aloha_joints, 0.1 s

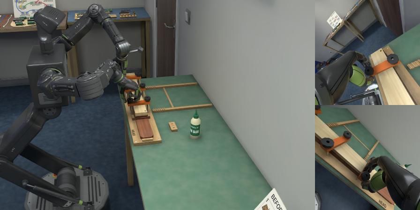R joints 120 55 -111 136 68 -69 77, 406 -163 101, 0 0 -100, 99 15 0, 37, tips 15 20 124, 24 73 125, 6 72 125, -10 40 66, -21 39 60. L joints 129 16 -127 106 114 -97 164, 408 158 107, -1 0 -100, 7 -100 0, 37, tips 15 -20 124, 24 -72 125, 6 -73 125, -10 -40 66, -21 -39 60. Torso joints 339. Base. Camera 235 -1685 916, 17 86 -48, 98 -20 0
[2.257, 0.279, -2.217, 1.849, 1.992, -1.691, 2.864, 0.39, 0.015, -0.020, 0.124, 0.024, -0.072, 0.125, 0.006, -0.073, 0.125, -0.010, -0.040, 0.066, -0.021, -0.039, 0.060, 2.095, 0.962, -1.946, 2.365, 1.186, -1.210, 1.348, 0.39, 0.015, 0.020, 0.124, 0.024, 0.073, 0.125, 0.006, 0.072, 0.125, -0.010, 0.040, 0.066, -0.021, 0.039, 0.060, 0.339, 0.000, 0.000, 0.000]

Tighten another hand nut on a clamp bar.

[2.249, 0.278, -2.220, 1.854, 1.985, -1.682, 2.871, 0.29, 0.015, -0.025, 0.124, 0.024, -0.068, 0.125, 0.006, -0.068, 0.125, -0.010, -0.040, 0.066, -0.021, -0.039, 0.059, 2.095, 0.962, -1.946, 2.366, 1.186, -1.211, 1.349, 0.39, 0.015, 0.021, 0.124, 0.024, 0.073, 0.125, 0.006, 0.073, 0.125, -0.010, 0.040, 0.066, -0.021, 0.039, 0.060, 0.339, 0.000, 0.000, 0.000]
